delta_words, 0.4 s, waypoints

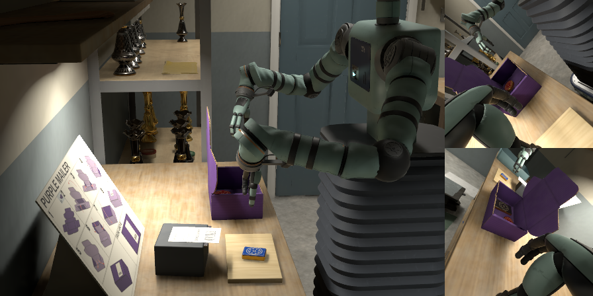R 61 512 1801, 0 100 0, -47 0 -88, 55, tips 13 5 105, 18 73 105, 3 73 105. L 66 523 1264, -6 100 0, 6 1 -100, 58, tips 13 -4 104, 18 -75 105, 3 -75 106. Base. Camera 1452, 0 30 95, 100 0 0

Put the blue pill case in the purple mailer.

R open 1t500500500i500500500m500501500 L right 5 down 40 near 81 cw 12 close 1t500500500i500500500m500500500 B500500500
